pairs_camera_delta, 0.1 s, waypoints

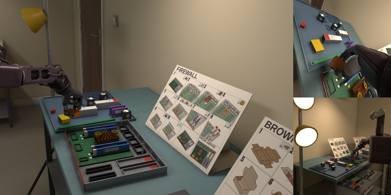R -298 53 1135, -4 94 34, 49 -28 82, 31, tips 13 16 104, 20 60 105, 5 60 105, -8 35 48, -18 35 43. Base. Camera 554, 4 -94 -34

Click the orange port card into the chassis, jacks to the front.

position x=+9 y=+7 z=-20 rotation rx=-0.1 ry=+5.5 rz=+2.1 grip=-14 thumb thumb_x=+1 thumb_y=+16 thumb_z=-4 index index_x=-1 index_y=-9 index_z=-2 middle middle_x=+0 middle_y=-7 middle_z=-2 ring ring_x=+0 ring_y=-1 ring_z=+1 little little_x=+0 little_y=-1 little_z=+0 | base forward=+0 left=+0 turn_left=+0.0
